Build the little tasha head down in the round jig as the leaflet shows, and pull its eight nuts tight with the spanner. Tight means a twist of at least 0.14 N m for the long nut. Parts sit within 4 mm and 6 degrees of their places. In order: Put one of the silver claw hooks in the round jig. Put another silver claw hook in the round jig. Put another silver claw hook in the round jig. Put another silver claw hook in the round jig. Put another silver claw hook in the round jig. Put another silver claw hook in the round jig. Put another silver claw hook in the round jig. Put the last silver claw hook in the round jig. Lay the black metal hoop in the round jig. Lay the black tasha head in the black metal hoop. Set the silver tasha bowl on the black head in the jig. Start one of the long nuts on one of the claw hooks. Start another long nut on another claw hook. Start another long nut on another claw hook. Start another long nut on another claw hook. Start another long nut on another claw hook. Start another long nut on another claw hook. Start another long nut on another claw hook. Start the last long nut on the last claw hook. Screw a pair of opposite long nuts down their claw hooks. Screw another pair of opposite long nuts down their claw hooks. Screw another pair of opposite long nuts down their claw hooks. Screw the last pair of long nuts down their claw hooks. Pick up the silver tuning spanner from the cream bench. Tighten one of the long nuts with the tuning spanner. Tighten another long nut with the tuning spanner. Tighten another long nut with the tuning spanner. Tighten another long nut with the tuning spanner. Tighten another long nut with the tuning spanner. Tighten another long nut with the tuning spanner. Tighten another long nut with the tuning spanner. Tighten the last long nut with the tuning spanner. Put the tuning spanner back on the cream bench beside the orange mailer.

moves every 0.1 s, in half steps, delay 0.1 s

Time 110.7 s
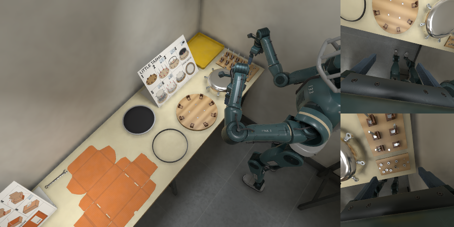C561 R619811520500600500565500576110e644784456 L564766418500600500565500576110e548721345

hold
B501501500
B504505502
B508510504
B512514505
B516519506
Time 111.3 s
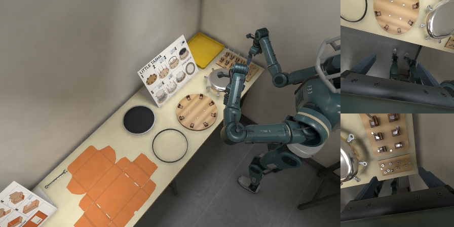C561 R616811519500600500564501577110e641784455 L562766417500600500565500576110e545721343

B519523508
B522526509
B524529510
B526532511
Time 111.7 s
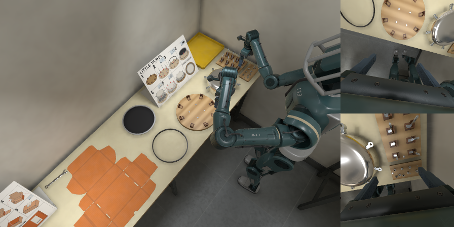C561 R600811516500600500563500578110e627784452 L548766412500600500563500578110e534721338

B528535512
B530536512
B530537513
B530537513
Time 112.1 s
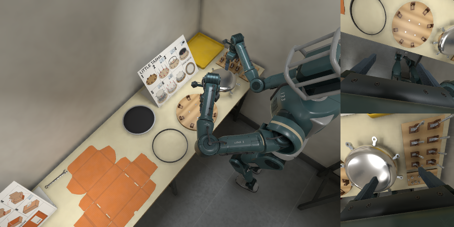C561 R576811510500600500560500580110e605784447 L528766404500600500560500580110e517721330

B530536513
B529535512
B527533511
B526532511
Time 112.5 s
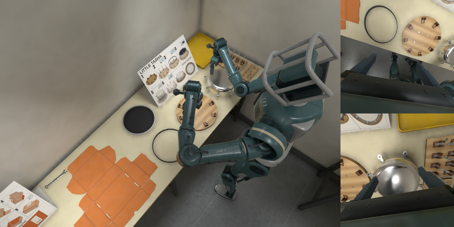C561 R550811502500600500557500582110e582784441 L507766395500600500557500582110e498721320

B524529510
B521525509
B518521507
B514517506
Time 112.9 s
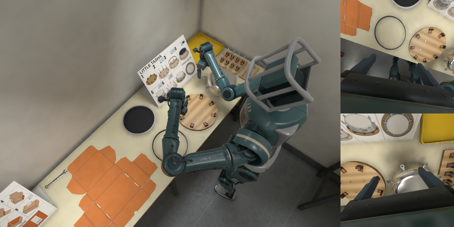C561 R530811495500600500554500584110e564784435 L490766387500600500555500584110e484721312

B510513505
B507509503
hold
hold
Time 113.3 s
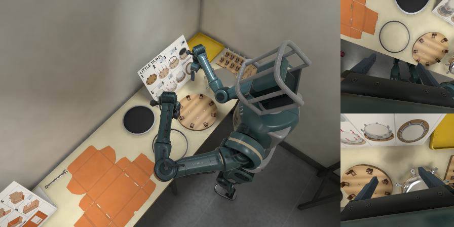C561 R521811492500600500553500585110e556784432 L482766383500600500553500585110e477721308

hold
hold
hold
hold
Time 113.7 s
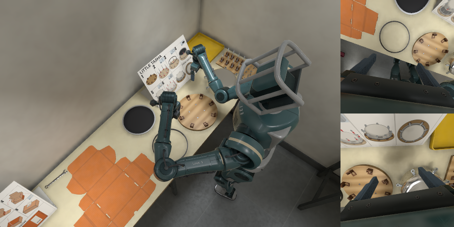C561 R521811492500600500553500585110e556784432 L482766383500600500553500585110e477721308

hold
hold
R499498502
R496496507503502502500
R491490513507506504500e503502509
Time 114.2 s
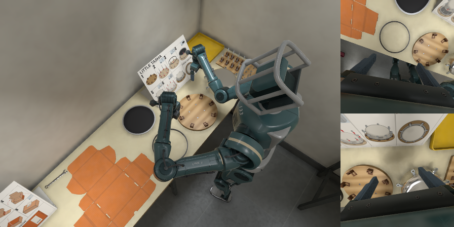C561 R521811492500600500553500585110e555784432 L482766383500600500553500585110e477721308

R486482522509508508500e508504517
R481476528512510510500e509504523
R475468534516514515500e511506527
R470460538517516518500e512506532
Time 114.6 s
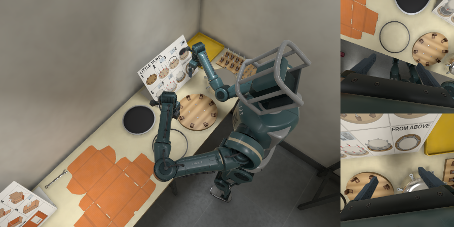C561 R517807498493599508559497581110e556785435 L482766383500600500553500585110e477721308

R466456540517516521500e515504539
R460450538518516524500e520504542
R456446533517516528500e523504544
R454444527516516530500e527504549
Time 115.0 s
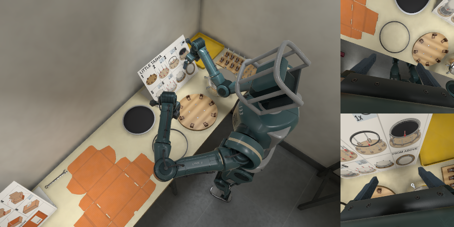C561 R509796506479595523569498572110e560786444 L482766383500600500553500585110e477721308

R453448517512514529500e532502553
R452452507506512530500e535498556
R453458495503512531500e538496559
R455466485497510529500e545494563
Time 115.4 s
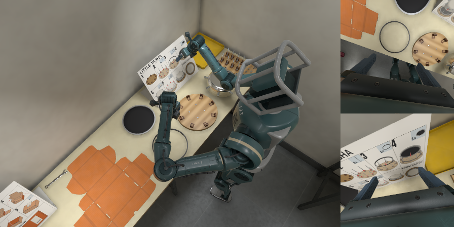C561 R498785509461586534576509564110e566785456 L482766383500600500553500585110e477721308

R463478476492508526500e551486567
R474490473488506521500e556478571
R491502477486506514500e560470576
R511510491487508506500e565460576
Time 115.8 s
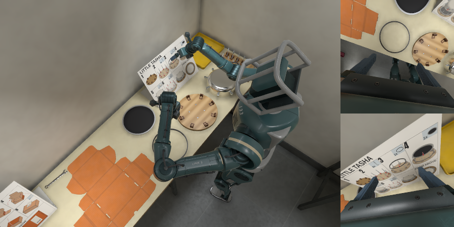C561 R491781504449580532578526557110e577782470 L482766383500600500553500585110e477721308

R530512505489510498500e567448573
R548512522493512493500e569440570
R565516536493514488500e572436562
R577516546493516488500e577432554
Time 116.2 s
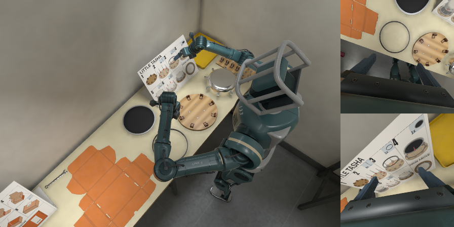C561 R499784507454583531583528548110e591772486 L482766383500600500553500585110e477721308

R590518552493520486500e578432545
R602522553491526485500e581434534
R610524551488530485500e584434525
R618526547486534486500e584440515
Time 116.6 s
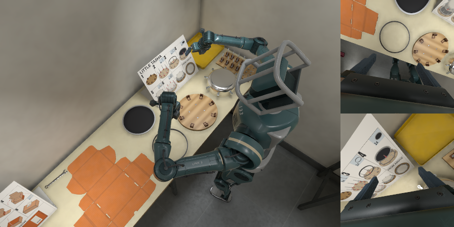C561 R520788518469589533593521531110e609757496 L482766383500600500553500585110e477721308

R624526541484536487500e582444506
R628526534483538489500e583450497
R628524527482542491500e580452491
R627524519481544492500e574456486
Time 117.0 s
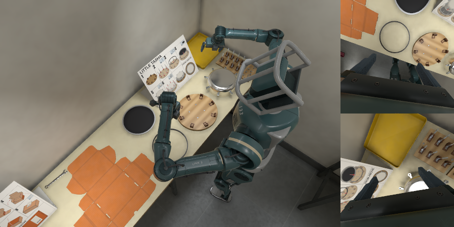C561 R548794527486595528599514501110e627744498 L482766383500600500553500585110e477721308

R620522510480542494500e571466480
R614522501482540495500e565474478
R603520494482540498500e561476476
R593518490484538499500
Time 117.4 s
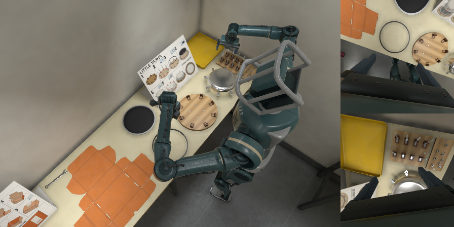C561 R574799529497599517594508468110e644736494 L482766383500600500553500585110e477721308

R581516486484534499500
R569514486486530500500
R558512485488526499500e534494477 Le499500502
R548510486490522501500e529500481
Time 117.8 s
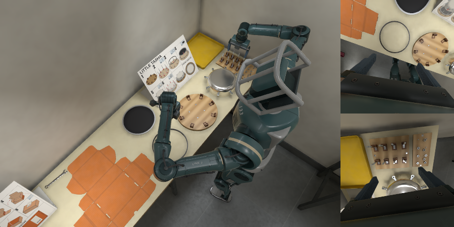C561 R591803526500600506583503444110e655731488 L482766383500600500553500585110e477721308

R535508487492518502500
R525506490494512498500
R513502494496506499500
hold
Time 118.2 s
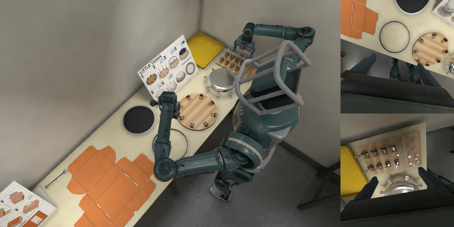C561 R598804524500600500576500435110e660731484 L482766383500600500553500585110e477721308

R501502498
hold
R500500500
hold
R500508500e500512500 L500510500e500508500
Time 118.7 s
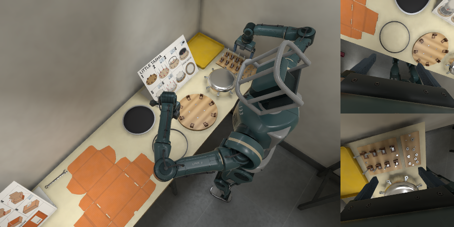C561 R598804524500600500575500434110e660731484 L482766383500600500553500585110e477721308

R500524500e500528500 L500524500e500524500
R499536502e500538500 L500536500e500536500
R499538502e500540500 L500538500e500540500
R500526500e500528500 L500526500e500528500
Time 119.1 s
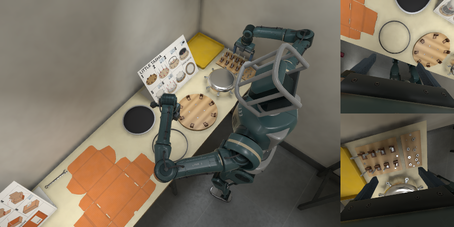C561 R598809524500600499575500434110e660736484 L482771383500600500553500585110e477726308

R500512500e500512500 L500510500
R500502500 L500502500
hold
hold
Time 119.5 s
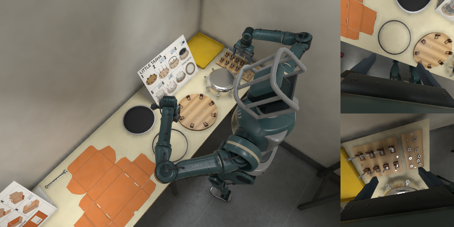C561 R598813524500600500575500434110e660740484 L482774383500600500553500585110e477729308

hold
R500500500500500500486 L484516492500510500500
R500500500500500500472 L464536481500520500500
L444556472500530500500
R500502500501500498460 L428570464500540500500
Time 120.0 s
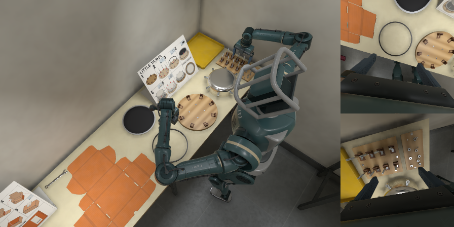C561 R598813524500600500575500434110e660740484 L478778381500600500560500580110e477732306

R500502500501500498460 L418578460500544500500
R500502500500500500460 L420578461500544500500
R500502500500500500461 L428572464499542502500
R500504500500500500460 L439562469499536502500
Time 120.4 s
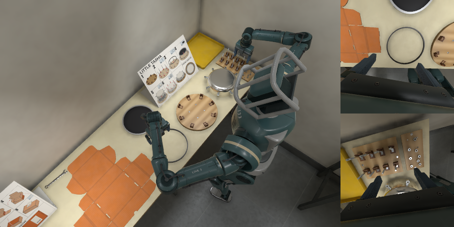C561 R598813524500600500575500434083e660740484 L461794373501600500582499557110e479740299

R500504500500500500465 L455544477499526502500
R500506500500500500461 L471528486500516500500
R500508500 L487512494500508500500
R500510500502500501473 L497502498
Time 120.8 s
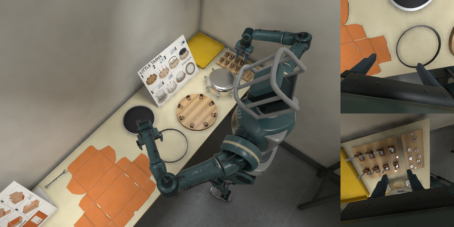C561 R598814524500600500575500434047e660740484 L451805368501600500592500539110e479744298

R502516501
R502520501
R500514500
hold
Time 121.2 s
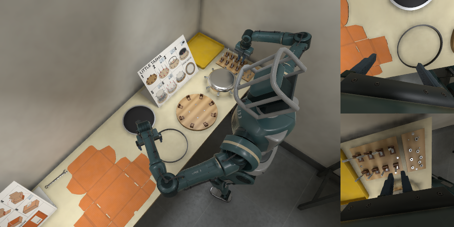C561 R598817524500600501575500434020e659740485 L451805367500600500593500538110e479744298

L500500500
hold
R500502500
R494518501
R491534503
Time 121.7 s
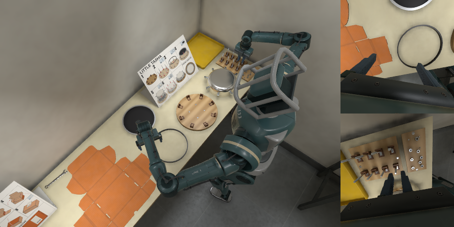C561 R598819524500600501575501434020e659740485 L450805367500600500592500538110e479744298

R493540503
R499536502
R502520501
R500508500500500500480
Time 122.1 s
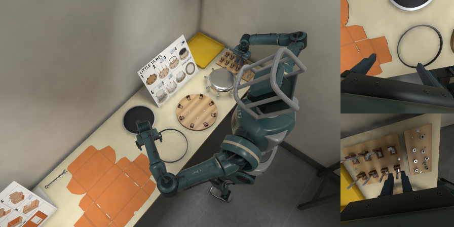C561 R597827524500600501575500434020e656741487 L450805368500600500592500538110e479744298

hold
hold
hold
hold
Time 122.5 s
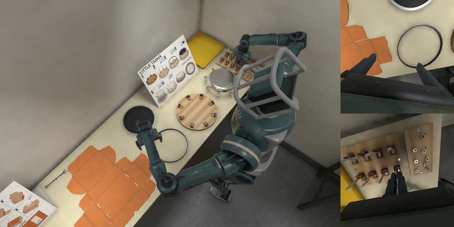C561 R597827524500600501575500434005e656741487 L451805367500600500592500538110e479744298

hold
R500478500
R500454500
R499436497
R498422496
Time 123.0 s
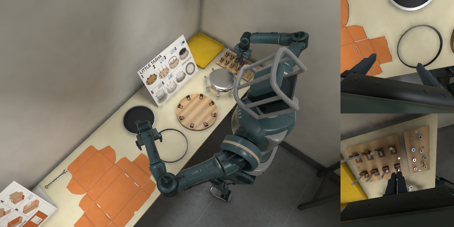C561 R597820524500600501575500434005e657740486 L451805368500600500592500538110e479744298

R489410488500490500500
R480410472500476500500
R460444447498454499500
R443482426498434499500
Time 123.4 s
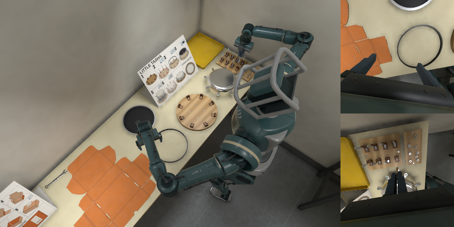C561 R594801520499600501583501445005e661739484 L451805367500600500592500538110e479744298

R434500418500424500500
R434502415500424500500
R434502415498426499500
R435502416498426499500
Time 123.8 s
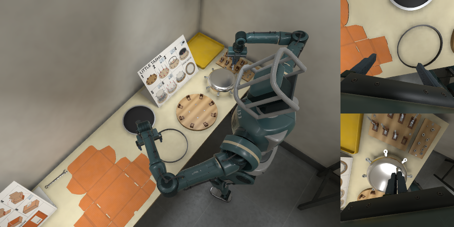C561 R579801501500600501600500499005e655740487 L451805367500600500592500538110e479744298

R435502416498426499500
R435502416500424500500
R435502416500424500500e421514532
R435502416498426499500e411510530
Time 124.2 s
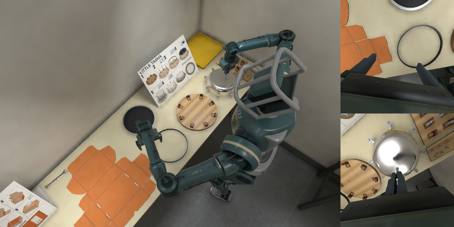C561 R565801482500600501584499555005e642744495 L451805368500600500592500538110e479744298

R434500418498426499500e402510524 Le497494501
R434500415500424500500
R435500416500426500500
R435502416498426499500
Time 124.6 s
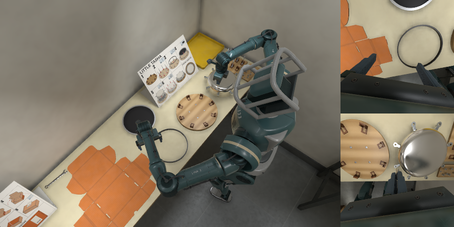C561 R551801463500600502540498592005e620746500 L450805367500600499592500538110e479743298

R434502415498424499500
R435502416500426500500e385506479
R435502416499426502500e388502469
R434502415497424501500e393502463
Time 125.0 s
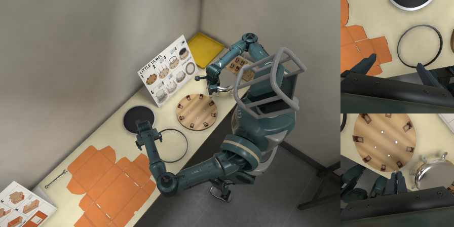C561 R536802444500600502483499599005e594749497 L450805368500600499592500538110e479743298

R434500418498426499500e397502453
R434500418500426500500e404498449
R435502416500424500500
R437502418500426500500
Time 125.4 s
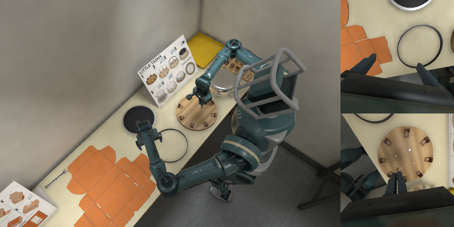C561 R522802425500600501432499573005e570749487 L451805367500600499592500538110e479743298

R443516426499436502500
R453534440499446502500
R473554465500466500500
R487566487500486500500
